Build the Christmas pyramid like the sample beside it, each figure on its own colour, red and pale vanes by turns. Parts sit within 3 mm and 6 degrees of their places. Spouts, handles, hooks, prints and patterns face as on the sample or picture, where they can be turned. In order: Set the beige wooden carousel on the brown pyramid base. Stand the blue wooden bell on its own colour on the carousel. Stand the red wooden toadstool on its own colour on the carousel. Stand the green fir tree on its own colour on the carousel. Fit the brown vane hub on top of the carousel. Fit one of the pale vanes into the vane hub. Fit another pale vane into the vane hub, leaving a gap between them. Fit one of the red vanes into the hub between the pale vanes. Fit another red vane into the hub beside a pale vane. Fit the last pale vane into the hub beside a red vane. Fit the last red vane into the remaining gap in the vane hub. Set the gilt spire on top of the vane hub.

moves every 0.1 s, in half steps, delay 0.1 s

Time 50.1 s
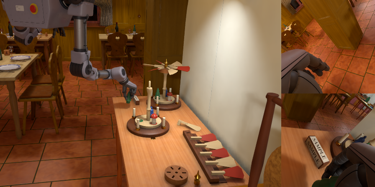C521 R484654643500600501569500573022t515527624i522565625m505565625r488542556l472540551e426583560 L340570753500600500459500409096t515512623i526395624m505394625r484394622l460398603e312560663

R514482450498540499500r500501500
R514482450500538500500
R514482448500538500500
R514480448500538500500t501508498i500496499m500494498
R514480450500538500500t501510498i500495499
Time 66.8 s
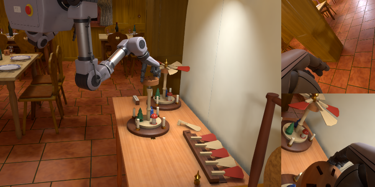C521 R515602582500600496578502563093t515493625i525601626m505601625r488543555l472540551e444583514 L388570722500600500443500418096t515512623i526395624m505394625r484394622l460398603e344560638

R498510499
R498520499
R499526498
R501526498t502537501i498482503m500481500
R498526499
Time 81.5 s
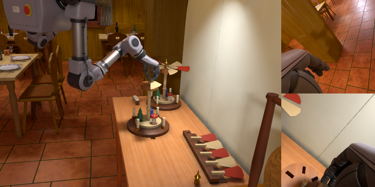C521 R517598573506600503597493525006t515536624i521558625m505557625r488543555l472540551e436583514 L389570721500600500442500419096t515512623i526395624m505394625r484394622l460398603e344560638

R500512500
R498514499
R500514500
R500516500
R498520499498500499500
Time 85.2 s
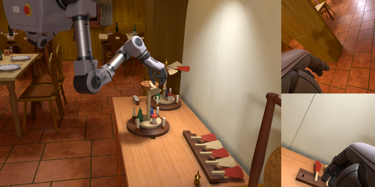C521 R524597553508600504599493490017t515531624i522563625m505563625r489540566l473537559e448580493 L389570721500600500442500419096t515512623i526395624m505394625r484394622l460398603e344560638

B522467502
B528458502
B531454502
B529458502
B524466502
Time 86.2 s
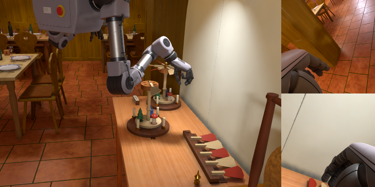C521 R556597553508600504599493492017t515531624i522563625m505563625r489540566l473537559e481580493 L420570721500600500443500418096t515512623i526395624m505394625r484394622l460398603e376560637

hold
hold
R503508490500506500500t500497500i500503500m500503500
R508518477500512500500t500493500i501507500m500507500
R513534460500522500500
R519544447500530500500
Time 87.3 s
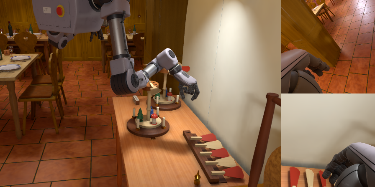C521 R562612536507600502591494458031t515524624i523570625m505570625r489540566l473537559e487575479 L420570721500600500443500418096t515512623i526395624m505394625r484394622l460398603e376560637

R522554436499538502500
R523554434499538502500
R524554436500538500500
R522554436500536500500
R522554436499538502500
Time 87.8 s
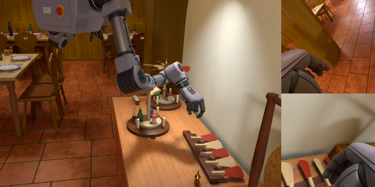C521 R568626518506600499571495430031t515524624i523570625m505570625r489540566l473537559e494570474 L420570721500600500443500418096t515512623i526395624m505394625r484394622l460398603e376560637

R523554434499538502500
R524554436500538500500
R522554436500536500500
R523556434499538502500
R523554434499538502500
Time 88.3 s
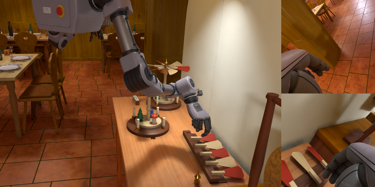C521 R573641501505600498544496410031t515524624i523570625m505570625r489540566l473537559e500568474 L420570721500600500443500418096t515512623i526395624m505394625r484394622l460398603e376560637

R524554436499536502500
R520560443500532500500
R517560455500526500500
R508552473500516500500
R503538488
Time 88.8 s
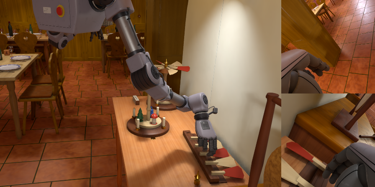C521 R579656486503600497515497401031t515524624i523570625m505570625r489540566l473537559e507570483 L420570721500600500443500418096t515512623i526395624m505394625r484394622l460398603e376560637

R501520498498502499500
hold
R502500501500500500500
hold
hold
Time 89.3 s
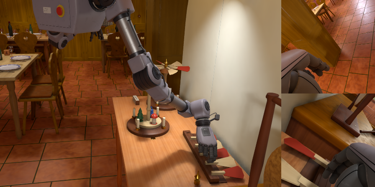C521 R579661484503600497512496401031t515524624i523570625m505570625r489540566l473537559e508571488 L420570721500600500443500418096t515512623i526395624m505394625r484394622l460398603e376560637

hold
hold
R498500499
hold
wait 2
R500508500t500501500i500499500m500498500
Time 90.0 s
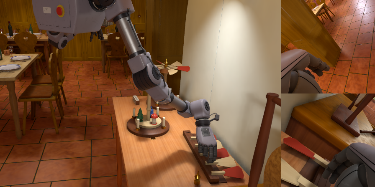C521 R579661484503600497512496401031t515524624i523570625m505570625r489540566l473537559e508571488 L420570721500600500443500418096t515512623i526395624m505394625r484394622l460398603e376560637

R500518500t500505500i500496500m500495500
R502524501
R500522500i500496500m500495500
R500512500t500503500i500496500m500495500
Rt500503500i500496500m500495500
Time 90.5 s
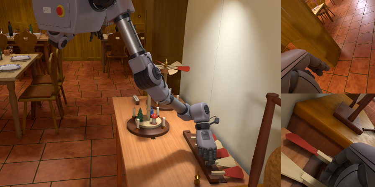C521 R579665484502600497512496401021t515528624i522566625m505564625r489540566l473537559e509573492 L420570721500600500443500418096t515512623i526395624m505394625r484394622l460398603e376560637

Rt500504500i500496500m500495500
R500500500i500496500m500495500
Rt500504500i500496500m500495500
Rt500504500i500496500m500497500
Rt500499500i500495500m500500499
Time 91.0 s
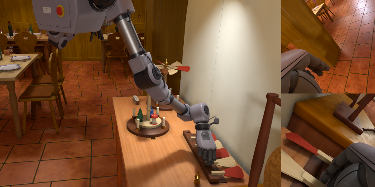C521 R579666484503600497512496401011t515532624i522559625m505558626r489540566l473537559e509573493 L420570721500600500443500418096t515512623i526395624m505394625r484394622l460398603e376560637

Ri500495500m500500499
R500498500t501513496i500495498m500492497r500500499l500500499
R499488502t503528489i499490495m500486494r500500497l500500497
R499472504500498500500t504536483i499485493m500483491
R494450513500490500500t504534484i499484493m500483490r500500497l500500497
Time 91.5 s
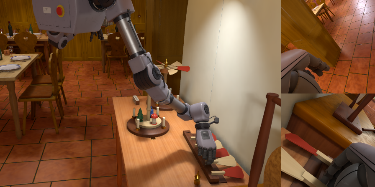C521 R579664484503600497512496401007t515535624i521557625m505557626r489540564l473537558e509572492 L420570721500600500443500418096t515512623i526395624m505394625r484394622l460398603e376560637

R488434528502480501500t504532485m500482490r500500497l500500498
R480432542502470501500l500500498
R476432549500464500500r500500497l500500498
R473436551500462500500
R475436551502462501500r500501497l500501498
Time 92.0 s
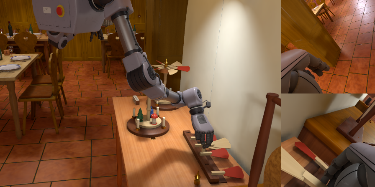C521 R575647493504600497534496406007t515535624i521557625m505556625r489540559l473537554e503569476 L420570721500600500443500418096t515512623i526395624m505394625r484394622l460398603e376560637

R475436551502462501500
R475436551502460499500
R473436553502460499500r500501499l500501499
R475436551502462501500
R475434553500460500500
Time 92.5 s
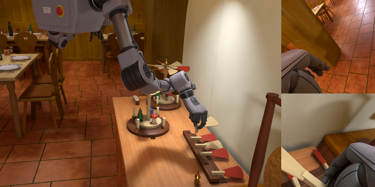C521 R568631507505600500564497423007t515535624i521557625m505556625r488542557l473539552e498564466 L420570721500600500443500418096t515512623i526395624m505394625r484394622l460398603e376560637

R475436551500462500500r500501499l500501499
R473438551502462501500
R477436552502462501500
R475436551502462501500
R475436551502462501500
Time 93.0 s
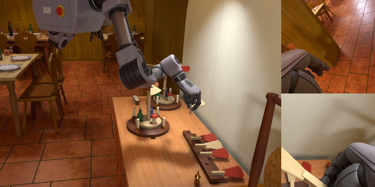C521 R562614520504600502586497450007t515535624i521557625m505556625r488543556l472540551e496561461 L420570720500600500443500418096t515512623i526395624m505394625r484394622l460398603e376560637

R475436551501460498500
R475436551501460498500
R475436553502462501500
R478440550502464501500
R483452539502472501500
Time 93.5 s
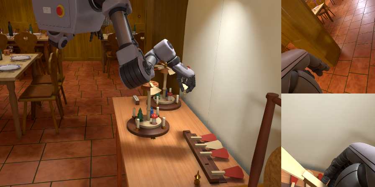C521 R556597534504600504598497482007t515535624i521557625m505556625r488543556l472540551e497560460 L420570721500600500443500418096t515512623i526395624m505394625r484394622l460398603e376560637

R487470525502482501500
R494484513500490500500
hold
hold
R500500500
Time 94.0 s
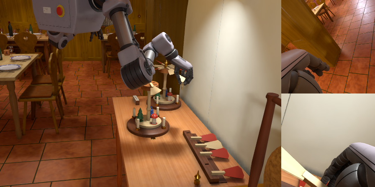C521 R553591539503600505600497494007t515535624i521557625m505556625r488543556l472540551e498561462 L420570721500600500443500418096t515512623i526395624m505394625r484394622l460398603e376560637

hold
hold
B499501500
B493507500
B482518499
B471528499
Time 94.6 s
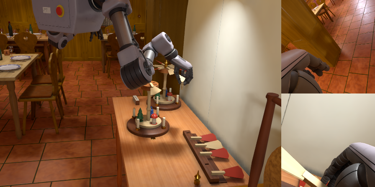C521 R553591539504600505600497494007t515535624i521557625m505556625r488543556l472540551e497561462 L419570720500600500443500418096t515512623i526395624m505394625r484394622l460398603e374560636

B466533499
B468531499
B476523499
B488512499
hold
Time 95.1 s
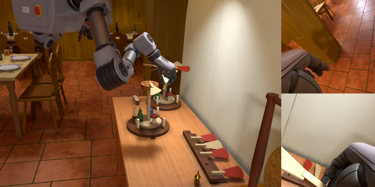C521 R531592534503600505600497494007t515535624i521557625m505556625r488543556l472540551e476561458 L398570716500600500442500418096t515512623i526395624m505394625r484394622l460398603e354560633

hold
hold
hold
hold
hold
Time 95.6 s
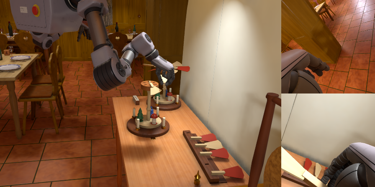C521 R531591534503600505600497494007t515535624i521557625m505556625r488543556l472540551e475561458 L398570716500600500442500418096t515512623i526395624m505394625r484394622l460398603e354560633

R495500511500492500500
R489500524500482500500t505532485m500481489
R481500538500472500500
R477500545501464498500
R475502551501462498500
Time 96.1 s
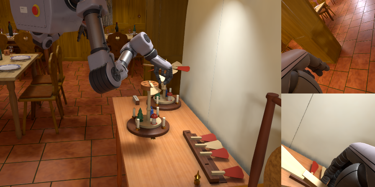C521 R528591539503600505600497508006t516535624i521557625m505556625r488543556l472540551e470566462 L398570716500600500442500418096t515512623i526395624m505394625r484394622l460398603e354560633

R476502549501462498500
R475502551502462501500
R476500549502460501500
R475500551502460501500
R476500549500462500500
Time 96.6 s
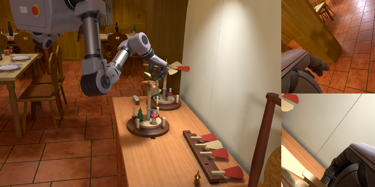C521 R522592553502600506591496542006t516535624i521557625m505556625r488543556l472540551e460574473 L398570716500600500442500418096t515512623i526395624m505394625r484394622l460398603e354560633

R476502549500462500500
R478502550501462498500
R478502550501462498500
R475502551502462501500
R475500551502462501500
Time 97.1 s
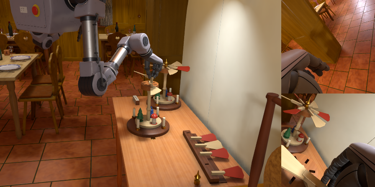C521 R516592566501600506571495570006t516535624i521557625m505556625r488543556l472540551e455580486 L398570716500600500442500418096t515512623i526395624m505394625r484394622l460398603e354560633

R476500549500462500500
R476500549500462500500
R476502549500462500500
R476508547500462500500
R479514546500464500500
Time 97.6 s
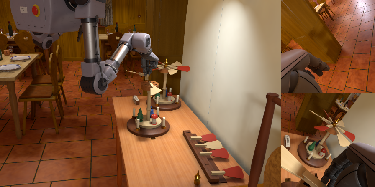C521 R510593579499600506543495590006t516535624i521557625m505556625r488543556l472540551e454582499 L398570716500600500442500418096t515512623i526395624m505394625r484394622l460398603e354560633

R485522531500476500500
R493526517502488501500
R496520505
Rt503531485
hold
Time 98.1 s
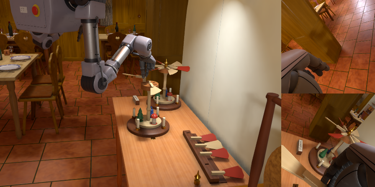C521 R507598584498600506529495595006t516535624i521557625m505556625r488543556l472540551e453583504 L398570716500600500442500418096t515512623i526395624m505394625r484394622l460398603e354560633

hold
R502504501498496501500
R502508501498492501500
R502510501
R500512500500496500500
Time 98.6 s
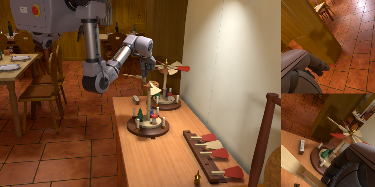C521 R508599585497600505526496596006t516535624i521557625m505556625r488543556l472540551e454583504 L398570716500600500442500418096t515512623i526395624m505394625r484394622l460398603e354560633

R500514500498498501500
R500514500495500503500
R500516500497500503500
R500522500498500506500
R499528496
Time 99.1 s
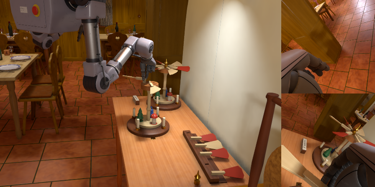C521 R508601585495600504525497597006t516535624i521557625m505556625r488543556l472540551e455583504 L398570716500600500442500418096t515512623i526395624m505394625r484394622l460398603e354560633

R499530496
R495530495497500497500
R495532496495500495500t503533485m500484492
hold
R497520495
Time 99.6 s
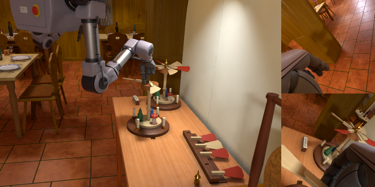C521 R508605585496600503525498597006t516535624i521557625m505556625r488543556l472540551e454583504 L398570716500600500442500418096t515512623i526395624m505394625r484394622l460398603e354560633

R497516495498500499500
hold
R497516495
hold
R497514495t502520492i499490496m500490495
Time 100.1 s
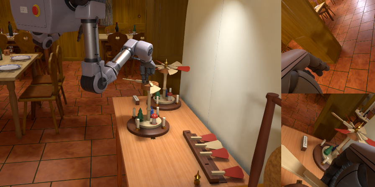C521 R508605585497600503525498597006t516535624i521557625m505556625r488543556l472540551e452583505 L398570716500600500442500418096t515512623i526395624m505394625r484394622l460398603e354560633

R499506498t500504499i500498499m500498499
R499502498500500500500t500499500i500501500m500501500
R501502498
Rt500500499i500501500
Rt500500499m500501500
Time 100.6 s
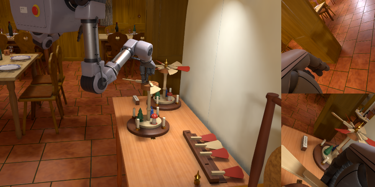C521 R508605585497600503525498597010t516533624i522559625m505558625r488543556l472540551e453583504 L398570716500600500442500418096t515512623i526395624m505394625r484394622l460398603e354560633

R500496500t500497500i500504500m500504500
R500484500t500496500
R499472502t500497501i500502500
R499470502t500500501m500502500r500498505l500499504
R500474500r500497506
Rt499501500i500501500r500498508l500499505
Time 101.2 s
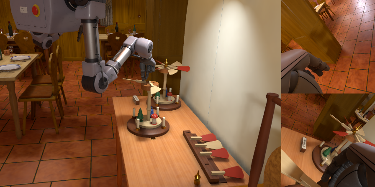C521 R507600585497600503525498597018t516529624i522563625m505562625r488542557l472540552e454583506 L398570716500600500442500418096t515512623i526395624m505394625r484394622l460398603e354560633

Rm500501500l500499504
Rr500500504l500499504
hold
B502499498
B509494490
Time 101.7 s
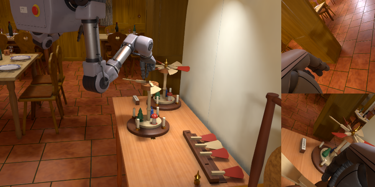C521 R508599585497600503525498597018t515530624i522564625m505563625r489540566l473538559e454583506 L398570716500600500442500418096t515512623i526395624m505394625r484394622l460398603e354560633

B520486478
B531477465
B540469455
B546464447
B550461442
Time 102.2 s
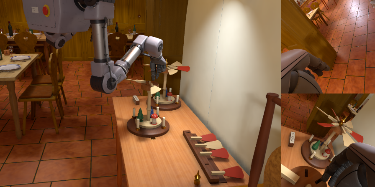C521 R525599579497600503534498594018t515530624i522564625m505563625r489540566l473538559e465583505 L428570720500600500435500424096t515512623i526395624m505394625r484394622l460398603e376560641

B551461442
B549463444
B543467451
B533475461
B523483473
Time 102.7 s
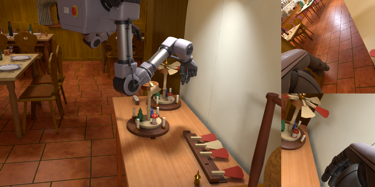C521 R563598561498600504552498586018t515530624i522564625m505563625r489540566l473538559e489583501 L496570719500600500421500438096t515512623i526395624m505394625r484394622l460398603e429560651

B512492486
hold
hold
hold
hold
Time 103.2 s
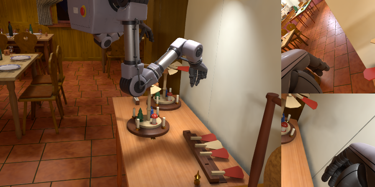C521 R570599556498600504556498583018t515530624i522564625m505563625r489540566l473538559e494583499 L511570716500600500418500442096t515512623i526395624m505394625r484394622l460398603e442560652

hold
R501510490500496500500t500497500i500503500m500503500
R504522478500492500500t500494500i501506500m500506500
R506544456499484502500t500494500m500506500
R510560443501478502500
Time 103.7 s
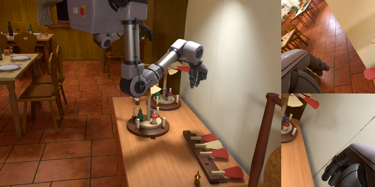C521 R571601554498600503554498584024t515528624i522566625m505566625r489540566l473538559e495583494 L511570716500600500418500442096t515512623i526395624m505394625r484394622l460398603e441560652

R511572430501474502500
R510576426502472501500
R511578424502472501500
R512580420501472502500
R513580423501472502500
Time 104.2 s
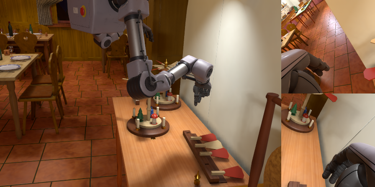C521 R573619537496600503533498594031t515524624i523570625m505570625r489540566l473538559e505572463 L511570716500600500418500442096t515512623i526395624m505394625r484394622l460398603e441560652

R513580425501472502500
R511580424501470502500
R511578424501470502500
R513576425502472501500
R513580425502472501500
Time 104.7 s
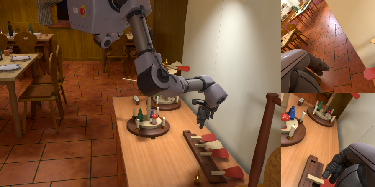C521 R576639517493600503508498600031t515524624i523570625m505570625r489540566l473538559e514564455 L511570716500600500418500442096t515512623i526395624m505394625r484394622l460398603e441560652

R509576438500476500500
R504572455499480502500
R501560475499488502500
R499542489
R499522498
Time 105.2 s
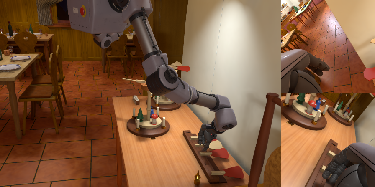C521 R578658503491600503489496599031t515524624i523570625m505570625r489540566l473538559e522568464 L511570716500600500418500442096t515512623i526395624m505394625r484394622l460398603e441560652

hold
hold
hold
R499510498t500502500i500499500m500498500
R498518499t500505500i500495500m500495500
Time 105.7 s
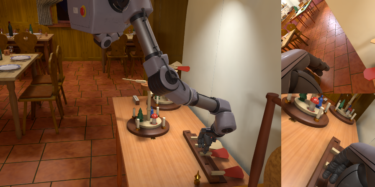C521 R577661502491600503489496599031t515524624i523570625m505570625r489540566l473538559e522569467 L511570716500600500418500442096t515512623i526395624m505394625r484394622l460398603e441560652

R498524501501498498500
R498520499t500504500i500495500m500495500
R500512500t500504500i500495500m500495500
Rt500504500i500495500m500495500
Ri500495500m500495500
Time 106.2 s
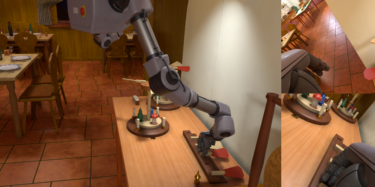C521 R577666502492600503488496599018t515530624i522563625m505563625r489540566l473538559e524570470 L511570716500600500418500442096t515512623i526395624m505394625r484394622l460398603e441560652

Rt500504500i500495500m500495500
Rt500504500i500495500m500495500
Rt500499500i499494500m500497500
Rt501512496i500494498m500494497r500500499l500500499
Rt503525490i499489495m500489494r500500497l500500497
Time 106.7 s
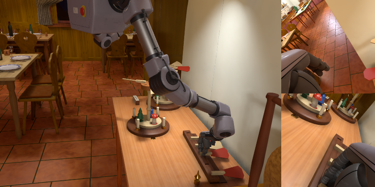C521 R577666502492600503488496599010t515532625i521557626m505557626r489540566l473538559e524570470 L511570716500600500418500442096t515512623i526395624m505394625r484394622l460398603e441560652

Rt505535483i499484492m500485491
R500488500t505533484r500500497
R502472501500502500500t505533484i499483492m500484491r500500497l500500498
R505452504500510500500l500500498
R509438511500520500500t504532485i499482492r500500497l500500498
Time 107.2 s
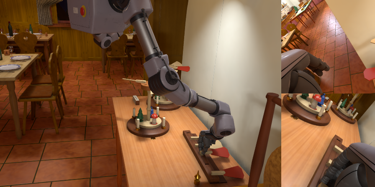C521 R577663502492600503488497599006t515535623i521557625m505556625r489540562l473538556e523569468 L511570716500600500418500442096t515512623i526395624m505394625r484394622l460398603e441560652

R511436520500528500500l500501498
R510440524500536500500r500501497l500501498
R510446525500538500500
R510446525502538501500r500501498l500501498
R510446525502538501500
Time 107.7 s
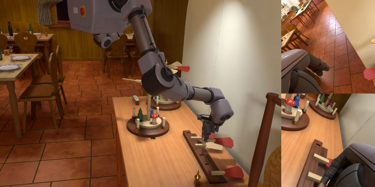C521 R580648507493600504514497599006t515535624i521557625m505556625r488541558l473539553e516563454 L511570716500600500418500442096t515512623i526395624m505394625r484394622l460398603e441560652

R510446525501538498500
R510446525501538498500r500501499l500501499
R511444528501538498500
R509444527502540501500
R509446527502538501500
